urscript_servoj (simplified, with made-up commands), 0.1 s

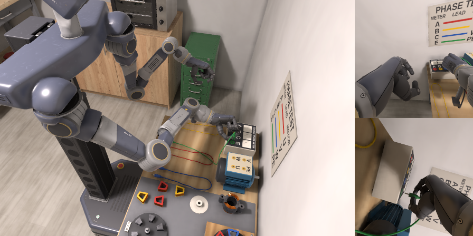R joints -12 56 -82 61 -18 -76 25, 610 71 932, 66 -62 -42, 71 70 7, 1, tips 18 35 106, 19 57 108, 6 45 62, -11 43 55, -22 42 50. L joints 75 13 -42 129 39 -85 15, 437 278 1031, 36 -40 -84, -91 -34 -23, 9, tips 18 -30 107, 18 -65 108, 7 -43 74, -10 -40 66, -22 -39 60. Torso joints 611. Base. Camera 498 -593 1743, -14 66 -74, 97 23 1
right: servoj([-0.2163, 0.9843, -1.4235, 1.0625, -0.3198, -1.3276, 0.4340])
right: rq_move(253)
right: set_thumb([0.018, 0.035, 0.106])
right: set_index([0.019, 0.057, 0.108])
right: set_middle([0.006, 0.045, 0.062])
right: set_ring([-0.011, 0.043, 0.055])
right: set_little([-0.022, 0.042, 0.050])
left: servoj([1.3015, 0.2288, -0.7344, 2.2556, 0.6858, -1.4866, 0.2596])
left: rq_move(232)
left: set_thumb([0.018, -0.030, 0.107])
left: set_index([0.018, -0.065, 0.108])
left: set_middle([0.007, -0.043, 0.074])
left: set_ring([-0.010, -0.040, 0.066])
left: set_little([-0.022, -0.039, 0.060])
set_torso([0.611])
set_base([0.000, 0.000, 0.0000])

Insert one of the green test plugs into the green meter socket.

right: servoj([-0.2182, 0.9851, -1.4212, 1.0589, -0.3139, -1.3255, 0.4289])
right: rq_move(255)
right: set_thumb([0.019, 0.045, 0.101])
right: set_index([0.021, 0.048, 0.103])
right: set_ring([-0.010, 0.043, 0.055])
right: set_little([-0.022, 0.042, 0.051])
left: rq_move(230)
left: set_thumb([0.017, -0.030, 0.107])
left: set_ring([-0.010, -0.040, 0.065])
left: set_little([-0.021, -0.039, 0.060])
